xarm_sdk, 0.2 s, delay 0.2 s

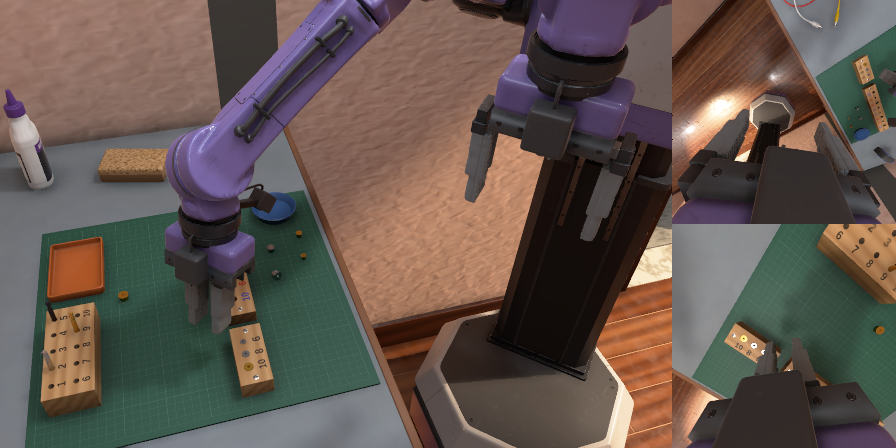R 637 -367 66, 21 1 -98, 3 -100 0, 24. L 547 -43 318, 0 0 -100, 0 -100 0, 94. Camera 1012 7 675, -66 -35 -67, -48 88 1
right.set_servo_cartesian([637.4, -367.4, 65.6, -179.7, -11.9, 1.7])
right.set_gripper_position(214)
left.set_servo_cartesian([546.6, -43.1, 318.0, 179.9, 0.0, 0.1])
left.set_gripper_position(850)

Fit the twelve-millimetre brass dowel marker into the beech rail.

right.set_servo_cartesian([641.3, -473.7, 63.8, -179.8, -11.2, -8.4])
left.set_servo_cartesian([547.0, -44.2, 317.8, 180.0, 0.0, 0.1])
